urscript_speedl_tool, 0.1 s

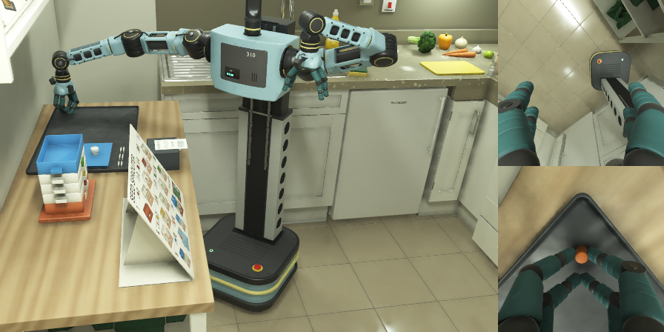R -739 903 2038, 0 100 0, 58 0 82, 10, tips 18 -13 131, 19 14 131, -19 5 130, -19 -7 130. L 211 602 1599, 0 100 0, -84 0 54, 112, tips 19 66 131, 19 -66 131, -19 -66 131, -19 66 131. Base. Camera 927, 2 49 87, 100 -4 0

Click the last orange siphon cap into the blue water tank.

speedl(in_tool([-0.108, 0.071, -0.104, 0.00, 0.00, 0.00]), a=5) # right
rq_move(255) # right
set_thumb([0.000, 0.000, 0.000]) # right
set_index([0.000, 0.000, 0.000]) # right
set_middle([0.000, 0.000, 0.000]) # right
set_ring([0.000, 0.000, 0.000]) # right
speedl(in_tool([0.000, 0.000, 0.000, 0.00, 0.00, 0.00]), a=5) # left
rq_move(0) # left
set_thumb([0.000, 0.000, 0.000]) # left
set_index([0.000, 0.000, 0.000]) # left
set_middle([0.000, 0.000, 0.000]) # left
set_ring([0.000, 0.000, 0.000]) # left
set_base([0.000, 0.000, 0.00])
